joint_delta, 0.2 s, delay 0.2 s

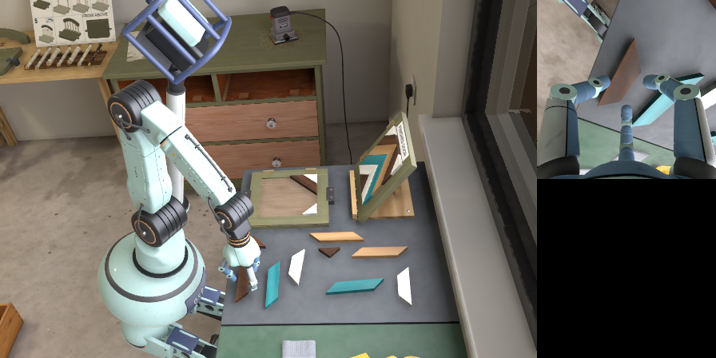R joints 17 -17 138 5 47 -35, 262 -71 32, -2 0 -100, 97 26 -2, 52, tips 0 -34 147, 30 17 147, -29 17 147. Torso joints 22. Base. Camera 767 -947 1226, -31 69 -65, 94 32 -11

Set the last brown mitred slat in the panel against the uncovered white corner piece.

R497510507500481502501t500500500i500500500m500500500 B500500500
